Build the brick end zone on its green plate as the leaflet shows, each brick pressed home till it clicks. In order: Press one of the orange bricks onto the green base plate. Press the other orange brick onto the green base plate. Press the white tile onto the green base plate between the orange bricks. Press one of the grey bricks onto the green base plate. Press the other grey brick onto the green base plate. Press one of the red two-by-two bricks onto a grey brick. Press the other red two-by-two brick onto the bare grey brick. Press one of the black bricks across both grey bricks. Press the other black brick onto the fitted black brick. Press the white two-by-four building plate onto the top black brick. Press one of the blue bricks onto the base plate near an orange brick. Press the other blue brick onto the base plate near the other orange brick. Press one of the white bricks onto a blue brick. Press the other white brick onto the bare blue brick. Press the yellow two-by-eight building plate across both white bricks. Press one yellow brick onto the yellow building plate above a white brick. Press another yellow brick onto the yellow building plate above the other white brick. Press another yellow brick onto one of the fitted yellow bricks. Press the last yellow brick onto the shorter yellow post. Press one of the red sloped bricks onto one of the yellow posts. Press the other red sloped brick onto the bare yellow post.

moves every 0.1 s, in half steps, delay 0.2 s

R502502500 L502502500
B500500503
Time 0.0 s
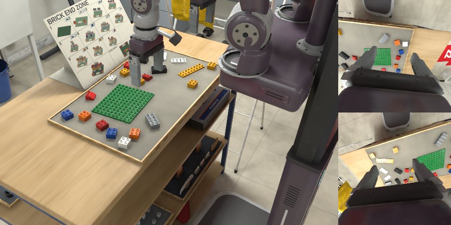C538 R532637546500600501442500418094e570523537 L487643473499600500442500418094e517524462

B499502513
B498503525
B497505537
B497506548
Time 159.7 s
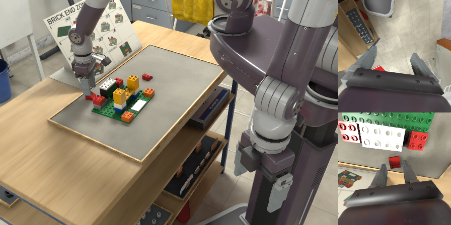C538 R428693528501600500486500401043e471583517 L547643368500600499549500413094e568523389

R500512498500498500500
R502522498500494500500
R502526500
R502526500500500502497
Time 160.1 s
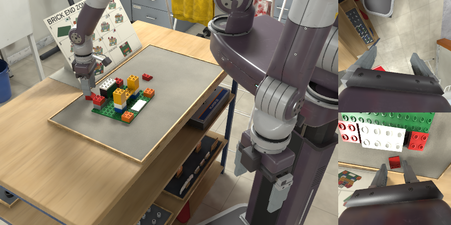C538 R428694528500600500487500401043e470584517 L547643368500600499549500413094e568523389

R500518500500500502500
R502510500500500500497
hold
R502500500500500500497
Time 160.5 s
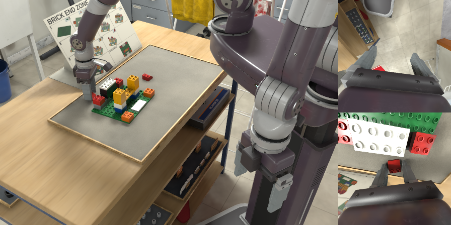C538 R428699528500600500489500401040e470589517 L547643368500600499549500413094e568523389

hold
R502500500500500500497
hold
R500502500500500502497
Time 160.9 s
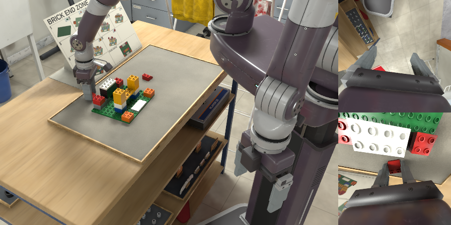C538 R428699528500600500489500401034e470589517 L547643368500600499549500413094e568523389

hold
R502500500500500500500
hold
R500496500500500500490
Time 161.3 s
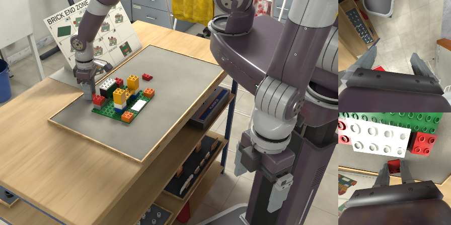C538 R428699528500600500489500401031e470589517 L547643368500600499549500413094e568523389

R504476498500498500490
R508448499500496500490
R518422501500490500500
R530408502500482500500
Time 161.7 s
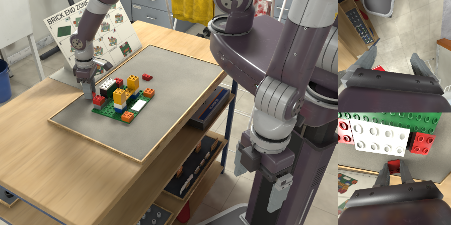C538 R429695528500600500490500401030e471582517 L547643368500600499549500413094e568523389

R548422501500464498500
R566446503500448498500
R570468503500440498500
R570482503500436498500
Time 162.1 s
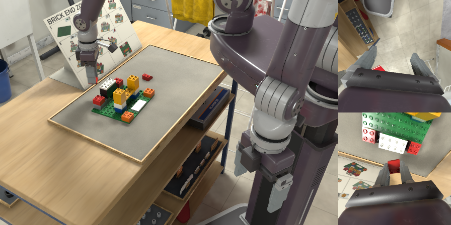C538 R435679528499600500505500400030e474567517 L547643368500600499549500413094e568523389

R568486503500432498500
R568488503500432498500
R570490503500434498500
R572492503500436498500
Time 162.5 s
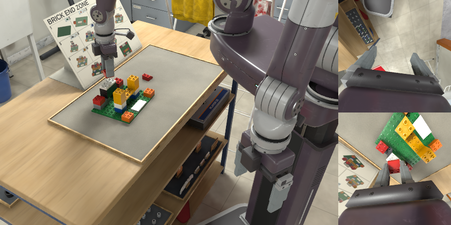C538 R450674528499600500551501414030e480555519 L547643368500600499549500413094e568523389

R568498503500446498500
R558504502500458500500
R536512501500476500500
R520516501500490498500
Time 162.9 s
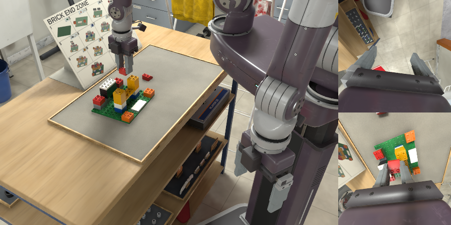C538 R465672529500600500585500447030e484550522 L547643368500600499549500413094e568523389

R508512501
hold
hold
hold
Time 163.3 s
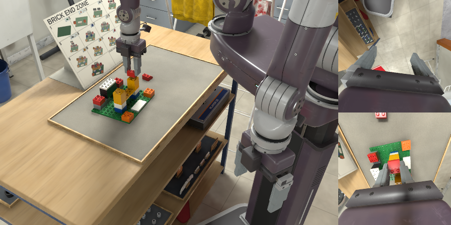C538 R470675529500600500590500457030e485551523 L547643368500600499549500413094e568523389

R500504498
R500506496
R498508496
R498510496
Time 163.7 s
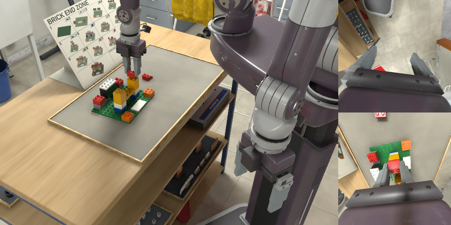C538 R470675529500600500590500457030e485551523 L547643368499600499549500413094e568523389

R500512496
R502514498
R502518500
R502522500
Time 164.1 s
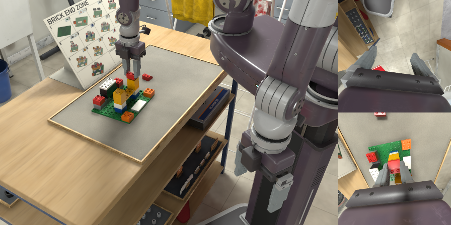C538 R469676528500600500590500457030e484552523 L547642368499600499549500413094e568523389

R502524500
R502522500
R502516500
R502510500
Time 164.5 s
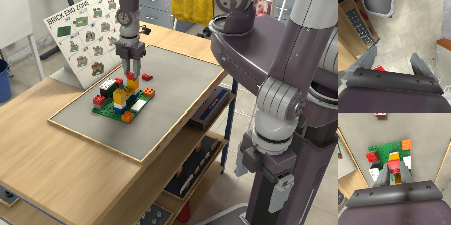C538 R469676528500600500590500457030e484553523 L548643367499600500549500413094e568523389

R502508500
hold
hold
R502502500
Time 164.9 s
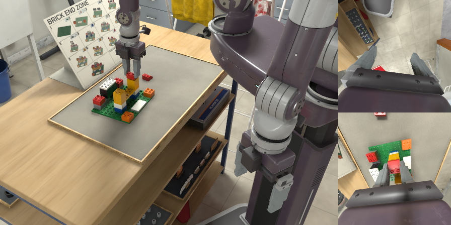C538 R469676528500600500590500457030e484552523 L547643368499600499549500413094e568523389

R502496500
R502496500
hold
R502504500
R502508500
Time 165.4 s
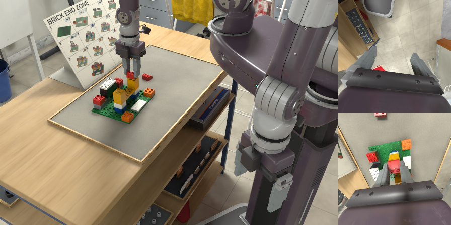C538 R469676528500600500590500457030e484552523 L547642368500600499549500413094e568523389

R502512500
R502514500
R502516500
R502520500
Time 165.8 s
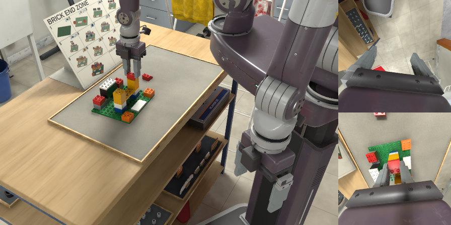C538 R470677528500600500590500457030e484553523 L547642368499600499549500413094e568523389

hold
hold
R502510500
R502502500
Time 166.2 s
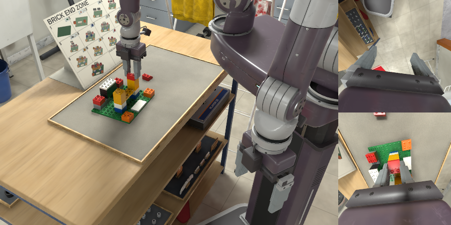C538 R470677528500600500590500457030e484553523 L547643367499600500549500413094e568523389

hold
hold
hold
R502502500500498500516
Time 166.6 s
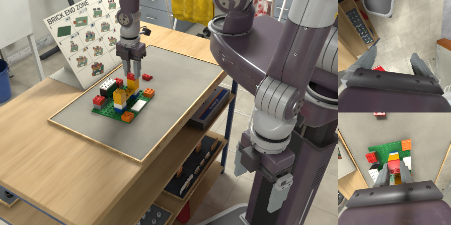C538 R470677529500600500590500457030e484553523 L547643368500600499549500413094e568523389

hold
R502502500500500500500
hold
hold
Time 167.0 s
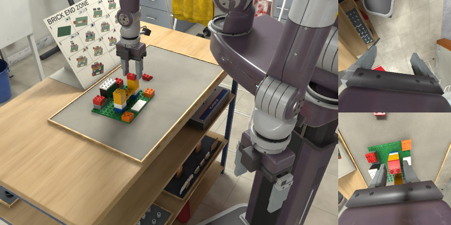C538 R470677529500600500591500458046e484553523 L547642368500600499549500413094e568523389

hold
R502474506
R507452519500502500497
R520476554500508500500
R532514588500512500500
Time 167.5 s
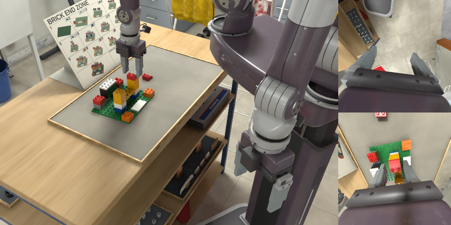C538 R470673530500600500590500457044e485551523 L547642368500600499549500413094e568523389

R535550601500514500500
R533570595500514500500
R530574580500512500500
R525566568502510500500
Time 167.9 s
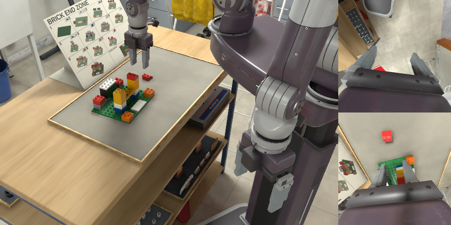C538 R476678548500600499586500450043e490553536 L547642368499600500549500413094e568523389

R521554550
R514544531502504500500
R507526515
hold
